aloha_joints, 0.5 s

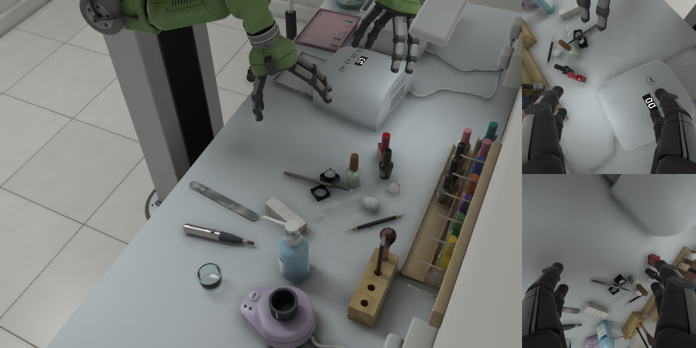R joints -7 -46 37 118 37 -111 19, 344 -160 878, 30 5 -95, 86 41 30, 126, tips 18 -74 147, 18 74 146, -18 74 146, -18 -73 146. L joints -11 4 27 84 148 148 103, 471 12 915, -10 -42 -90, -79 59 -19, 126, tips 18 74 147, 18 -74 147, -18 -74 147, -18 74 147. Torso joints 755. Camera 745 -928 1619, -37 56 -74, 88 47 -8
[-0.189, 0.067, 0.471, 1.462, 2.580, 2.585, 1.796, 1.00, 0.018, 0.074, 0.147, 0.018, -0.074, 0.147, -0.018, -0.074, 0.147, -0.018, 0.074, 0.147, -0.129, -0.803, 0.643, 2.062, 0.642, -1.937, 0.329, 1.00, 0.018, -0.074, 0.147, 0.018, 0.074, 0.146, -0.018, 0.074, 0.146, -0.018, -0.073, 0.146, 0.755]

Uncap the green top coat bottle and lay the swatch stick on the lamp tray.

[-0.189, 0.068, 0.470, 1.462, 2.580, 2.585, 1.796, 1.00, 0.018, 0.074, 0.147, 0.018, -0.074, 0.147, -0.018, -0.074, 0.147, -0.018, 0.074, 0.147, -0.106, -0.742, 0.762, 1.903, 0.685, -2.045, 0.788, 0.81, 0.018, -0.059, 0.147, 0.018, 0.056, 0.147, -0.018, 0.057, 0.147, -0.018, -0.056, 0.147, 0.755]
